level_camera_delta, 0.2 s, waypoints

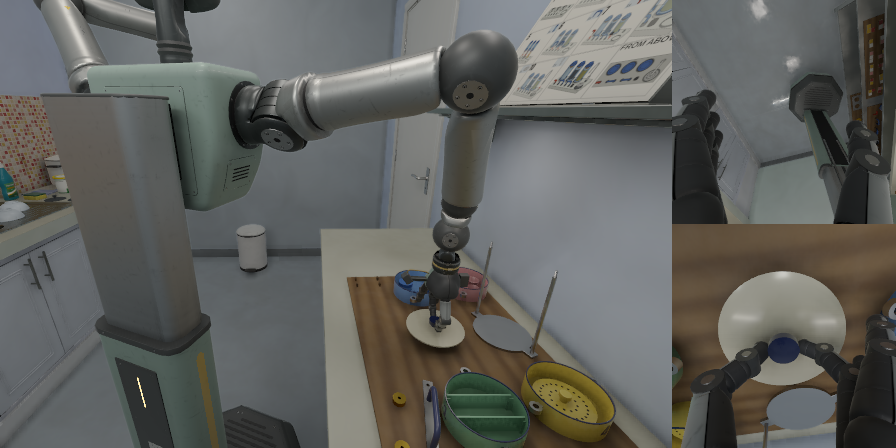R 258 482 627, 1 100 4, 1 -4 100, 26, tips 0 -23 144, 23 85 142, 0 21 146, -23 81 144. L -543 63 1179, 0 100 0, 94 0 -34, 126, tips 0 76 145, 23 -74 147, 0 -74 147, -23 -74 147. Base. Camera 1367, 1 35 94, 100 -2 0

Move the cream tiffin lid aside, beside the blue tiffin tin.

R460494522500500500485t500512496i500500500m500481493r500497502 L500500500500500500500 B500500500
